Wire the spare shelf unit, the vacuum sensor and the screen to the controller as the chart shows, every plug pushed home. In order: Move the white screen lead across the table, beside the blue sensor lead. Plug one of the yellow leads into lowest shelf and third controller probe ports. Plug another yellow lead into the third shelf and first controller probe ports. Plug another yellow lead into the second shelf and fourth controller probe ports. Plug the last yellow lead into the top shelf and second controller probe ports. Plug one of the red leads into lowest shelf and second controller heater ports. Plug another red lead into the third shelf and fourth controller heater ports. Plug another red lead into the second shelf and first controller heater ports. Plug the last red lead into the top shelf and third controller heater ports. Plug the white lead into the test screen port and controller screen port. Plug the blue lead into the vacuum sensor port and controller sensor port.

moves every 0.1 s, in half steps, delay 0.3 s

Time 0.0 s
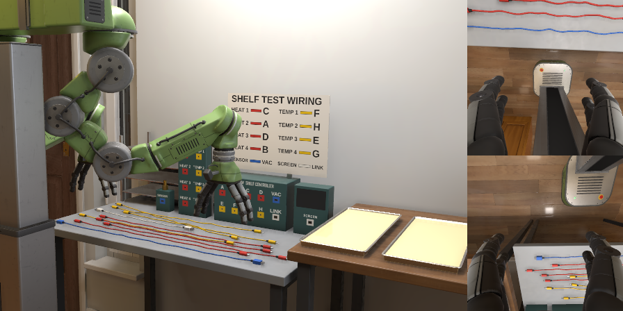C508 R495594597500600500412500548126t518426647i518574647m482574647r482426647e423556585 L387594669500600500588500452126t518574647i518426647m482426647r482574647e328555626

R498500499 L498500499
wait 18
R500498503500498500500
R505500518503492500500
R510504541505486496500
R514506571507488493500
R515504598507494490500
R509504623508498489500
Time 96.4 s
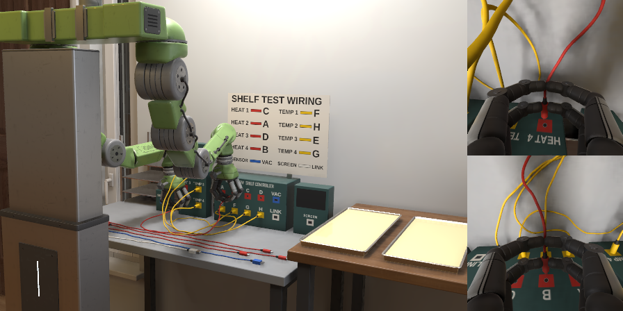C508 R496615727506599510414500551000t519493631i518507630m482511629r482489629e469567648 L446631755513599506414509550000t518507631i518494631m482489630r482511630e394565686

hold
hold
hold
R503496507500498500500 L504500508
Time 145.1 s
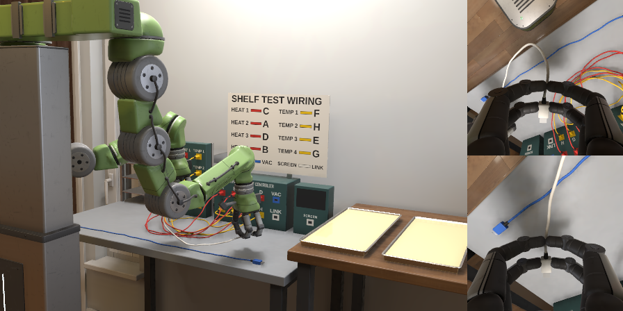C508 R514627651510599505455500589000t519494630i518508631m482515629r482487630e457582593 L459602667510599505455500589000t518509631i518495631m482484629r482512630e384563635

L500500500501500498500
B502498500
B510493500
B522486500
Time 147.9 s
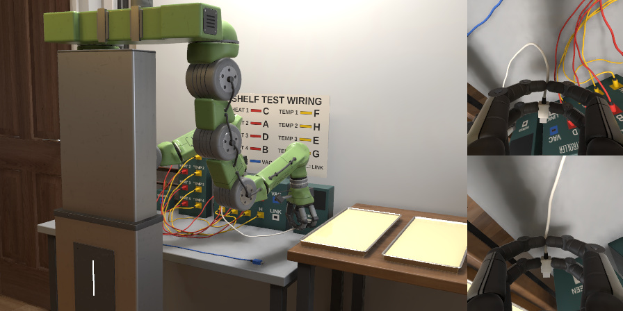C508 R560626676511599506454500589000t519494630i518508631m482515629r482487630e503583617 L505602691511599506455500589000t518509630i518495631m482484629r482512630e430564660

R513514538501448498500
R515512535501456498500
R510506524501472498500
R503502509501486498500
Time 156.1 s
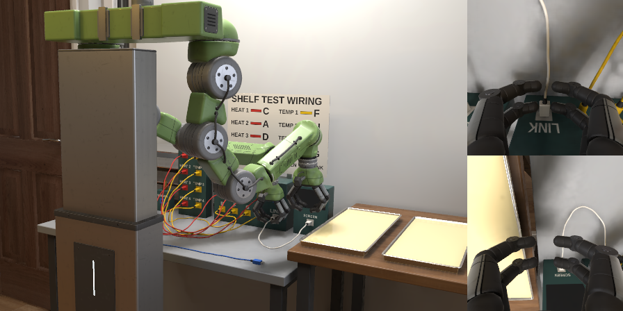C508 R563607660506599510413500549024t519480630i518520631m482520630r482480631e502576611 L536630708506599511412500547023t518520630i518482630m482480630r482520630e461554672

L469420447i500502500m500502500
L468404451
L469406454
L479436471
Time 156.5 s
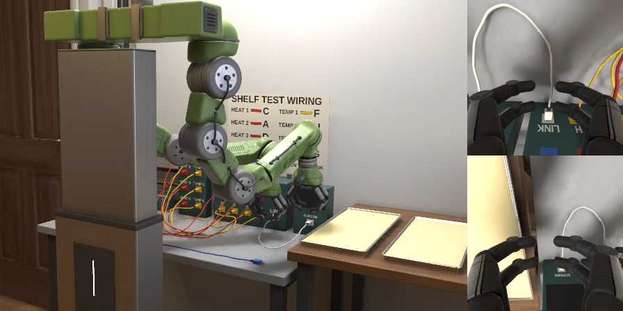C508 R562606659506599511413500549024t519480630i518520631m482520630r482480631e502576611 L533622698506599511412500547027t518521630i518478630m482478631r482521631e455560666

L490474486
hold
L498498499
hold
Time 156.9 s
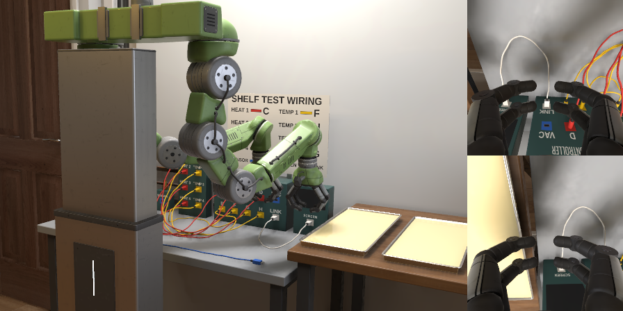C508 R562606659506599511413500549024t519480630i518520631m482520630r482480631e502576611 L527605689507599511412501547024t518520630i518480630m482480631r482521631e450560662

B495506500
B485518500
B475530499
B468539499
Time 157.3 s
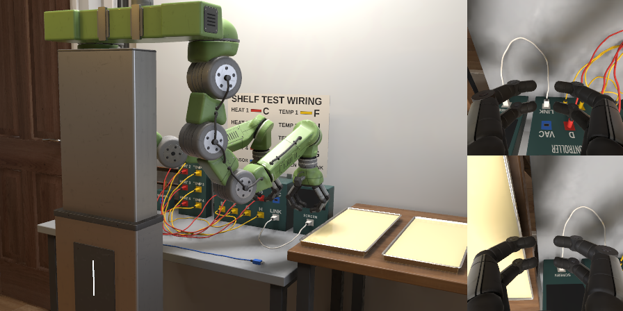C508 R562606659506599511413500549024t519480630i518520631m482520630r482480631e501576611 L527605689506599511412500547024t518520630i518480630m482480631r482521631e450560662

L482492497 B463544499
B462545500
B467540500
B474531499
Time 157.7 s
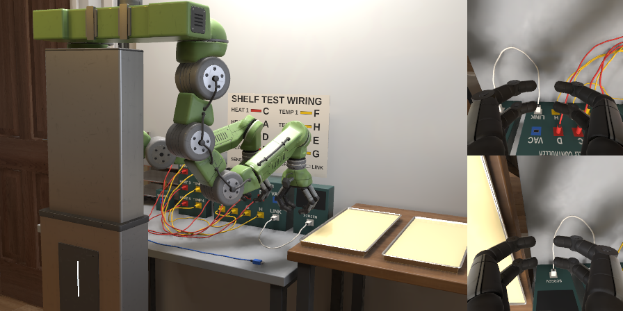C508 R546606656506599511413500549024t519480630i518520631m482520630r482480631e482576607 L511605685506599511412500547024t518520630i518480630m482480631r482521631e431560658

B484520499
hold
hold
hold
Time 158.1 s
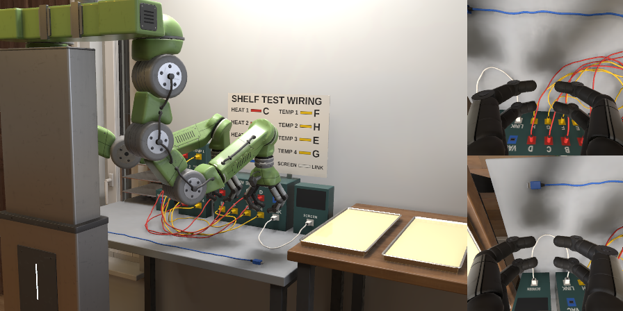C508 R526605652507599511413500550024t519480630i518520631m482520630r482480631e468576604 L491604682506599511412501548024t518520630i518480630m482480631r482521631e417560655

hold
hold
hold
hold
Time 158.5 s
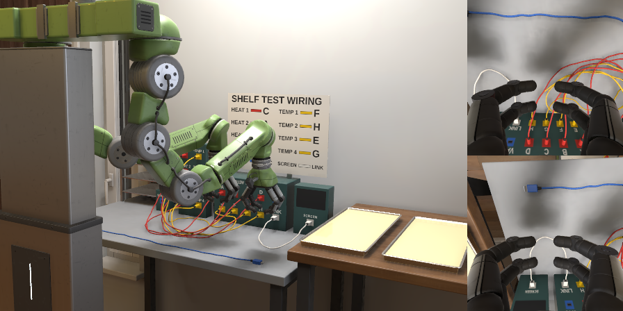C508 R527607652506599510413500550024t519480630i518520631m482520630r482480631e465576604 L492605682505599511412500548024t518520630i518480630m482480631r482521631e415560655

hold
hold
hold
R491504496500514500500 L453506508499482502500
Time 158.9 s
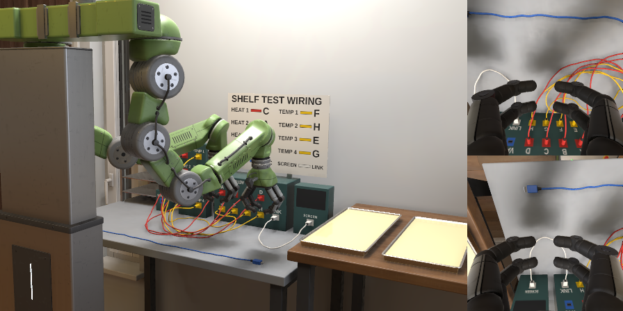C508 R525606652506599511413500550024t519480630i518520631m482520630r482480631e465576604 L490605681506599511412500548024t518520630i518480630m482480631r482521631e414560655

R483510493497530500500r500499500 L406510515497464500500t500501500i500499500m500499500
R477512491497538500500e486504492 L379514520497454500500
R479512492499538502500e487504494 L380514521497454500500r500501500
R481514492499538502500e489506495 L382516523496454502500
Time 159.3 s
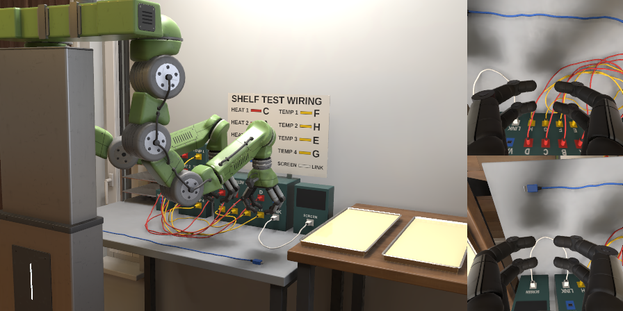C508 R526607652506599510415500552024t519480630i518520631m482520630r482480631e465576604 L488605682505599511410500544024t518520630i518480630m482480631r482520631e412561655

R485516494498538503500i500501500m500501500e492510497 L386518523496452502500i500499500
R485514494498538503500e492508497 L387516526496452502500
R486514492499538502500e489506495 L386518528496454502500
R483516493499536502500 L385518532496454502500
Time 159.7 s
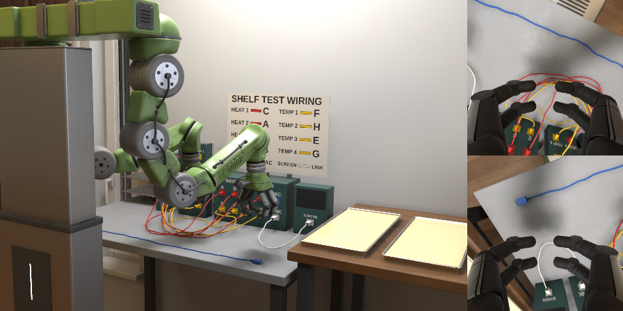C508 R521610650507600506435500576024t519480630i518520631m482520630r482479631e461578602 L461609687502600509400501509026t518521630i518479630m482479631r482521631e390570652

R481516492499536502500t500499500r500499500 L386518535496452502500
R483514493499538502500 L386518538496452502500
R485516494498538503500 L388520542496454502500
R486516492499538504500 L389522544497454500500
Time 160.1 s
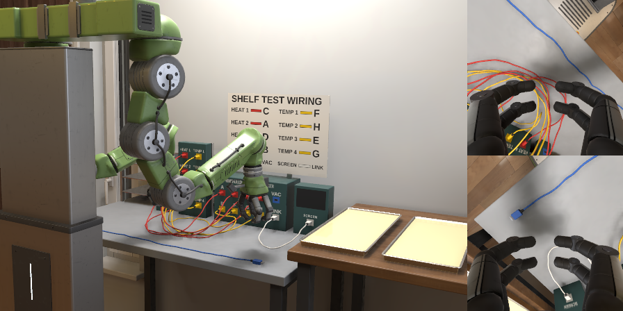C508 R519613649507600504454500589025t519480630i518521631m482521630r482479631e459579601 L442612692500600507402501481027t518521630i518478630m482479631r482521631e379574650

R484518491500536503500i500501500 L390520545497454500500
R482520490500536503500 L389522544497456500500
R482520490500538503500 L387524543497460500500
R484520489500538503500 L387528540500466500500
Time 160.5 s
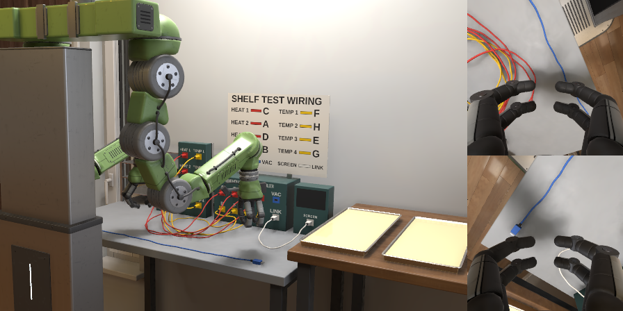C508 R516617647506600501480500598026t519479630i518521631m482521630r482479631e458581600 L419616700499600503413501450027t518521630i518478630m482479631r482521631e368576646

R482524487500538503500 L387530540500470500500
R480528486500536503500 L388534539500474500500
R477530484500536503500 L388534539500478503500
R475534480500538503500 L387536536500482503500
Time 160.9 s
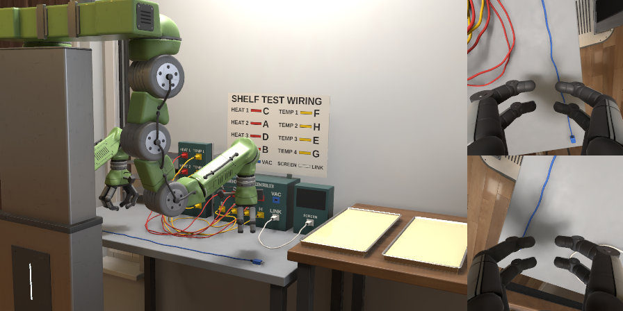C508 R512622645504600500510500600027t519479630i518522631m482521630r482479631e454583597 L394621710500600501433501426027t518521630i518478630m482479631r482521631e364579641

R474536477500538503500 L387536533500482500500
R478532480500532503500 L396532530500482500500
R480526483500524503500 L411528526502486501500
R486518488502516501500 L443518516500492503500
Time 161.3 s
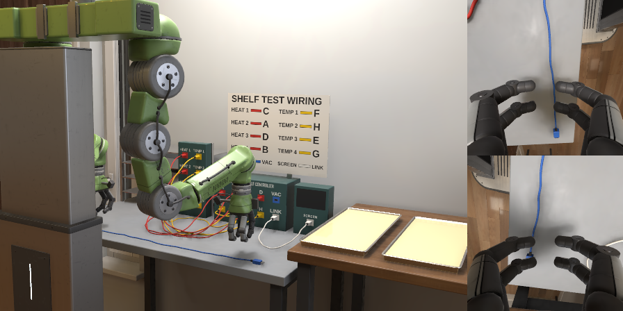C508 R508628642501600500536500593027t519479630i518522631m482521630r482479631e450584592 L371629718500600500444500417027t518521630i518478630m482479631r482521631e364580643

R494510491500510500500 L471508507500496503500
L489502502
hold
hold
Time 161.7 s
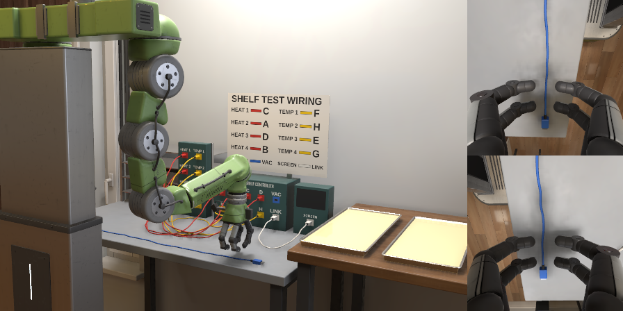C508 R504633639500600500550500587027t519479630i518522631m482521630r482479631e447585590 L357634722501600499452500413027t518521630i518478630m482479631r482521631e363581646

hold
R519506487 L475504512
R541512473503498500500 L454510524
R551518465503496500500 L442514530
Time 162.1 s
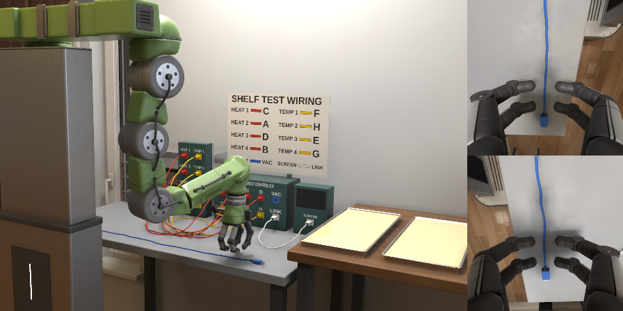C508 R504634639500600500551500586027t519479630i518522631m482521630r482479631e446585590 L355634722500600500452500412027t518521630i518478630m482479631r482521631e363581647

R546518469500496500500 L447516527502500501500
R532520478498496499500 L462518520
R516520487 L479520510
R506518492 L492520501
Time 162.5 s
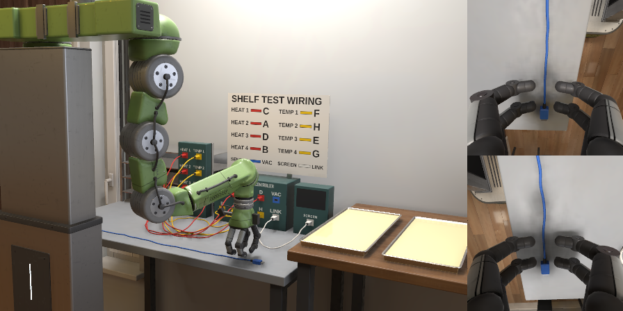C508 R512637634500600501550499587027t519479630i518522631m482521630r482479631e449585592 L347636727500600499452500412027t518521630i518478630m482479631r482521631e361581653

R502514497 L496516499
R500508497
R498504499 L500502500
Rm500501500 Lm500499500
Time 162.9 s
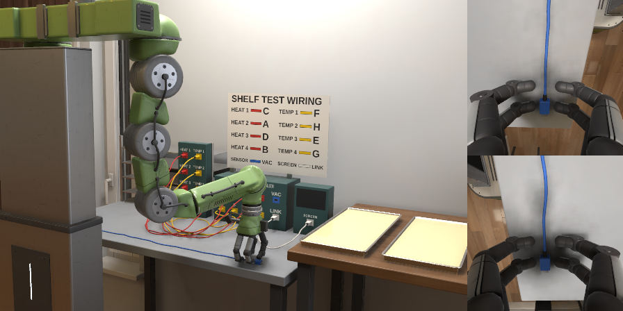C508 R516640632500600500549500587027t519479630i518522631m482521630r482479631e450585593 L343640729500600500452500412027t518521630i518478630m482479631r482521631e361581655

Rt500503500i500497500m500498500r500503500 Lt500497500i500502500m500503500r500497500
Rt500505500i500495500m500495500r500505500 Lt500495500i500505500m500505500r500495500
hold
Rt500503501i500496501m500496501r500504501 Lt500497500i500504500m500505500r500495500
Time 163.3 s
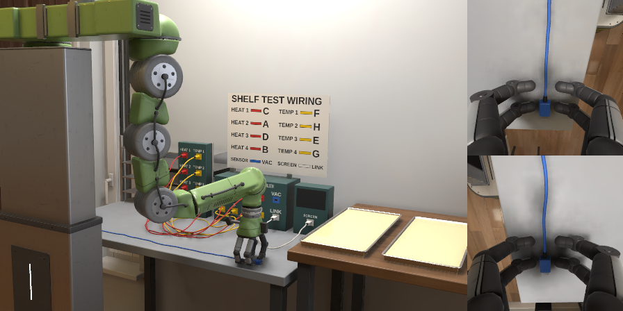C508 R516641632500600500549500587026t519479630i518521630m482521630r482479630e450585593 L342641730500600500452500412026t518521630i518479630m482479630r482521630e361581655

Rt500502501i500496501m500496501r500504501 Lt500498500i500504500m500505500r500495500
Rt500502500i500495500m500495500r500504500 Lt500498500i500504500m500505500
Rt500503500i500495500m500498500r500501500 Lt500497500i500504500m500499500r500501500
Rt500504500i500495500m500500499 Lt500497501i500504501m500499500
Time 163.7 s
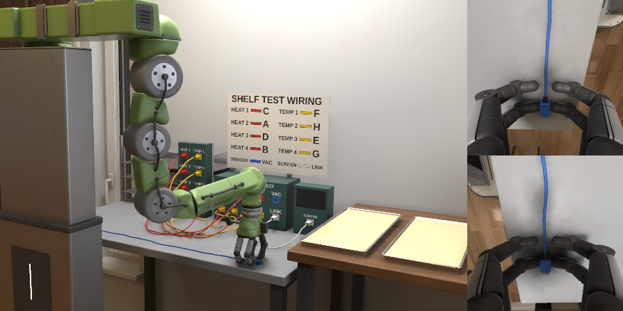C508 R516641632500600500549500587017t519484630i518516630m482516630r482484630e449585593 L343641730500600500452500412017t518516630i518483630m482484630r482516630e361581655

Ri500495500m500501500 Lt500496501i500504501
Rt500503500i500495500 Li500505500
Rt500503500i500495500 Lt500496500i500505500
Rt500503500i500495500 Lt500497500i500505500
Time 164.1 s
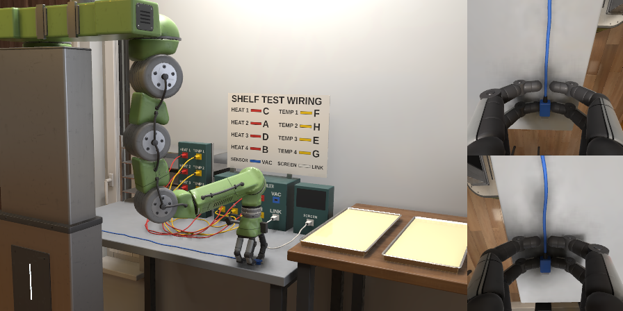C508 R516641632500600500549500587006t519488630i518510630m482516631r482485631e449585593 L343641730500600500452500412007t518512630i518489631m482484631r482516630e361581655

Rt500504500i500495500 Lt500497500i500505500
Ri500495500 Lt500497500i500505500
Rt500499500i500499500 Lt500496500i500505500
Rt500503497i500493496m500493497r500507497 Lt500499499i500503498m500503499r500497499
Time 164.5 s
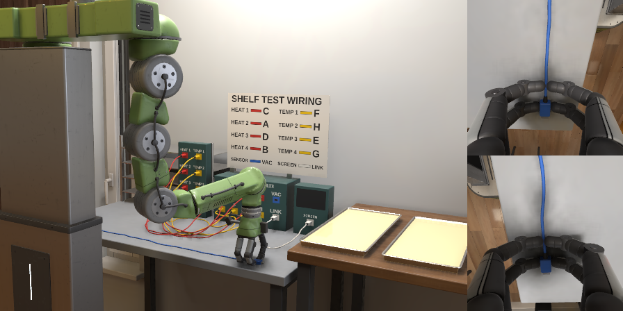C508 R516641632500600500549500587000t519490631i518507631m482516631r482485631e450585593 L343641730500600500452500412000t518509631i518493631m482484631r482517630e360581655

Rt500507495i500488492m500488494r500512494 Lt500495496i500509494m500509496r500491496
Rt500510494i500485490m500485492r500515492 Lt500492493i500514490m500514492r500486493
R498500499 L500500497t500491494i500515490m500514492r500486493
R498488499500498500500 L501486498502502501500
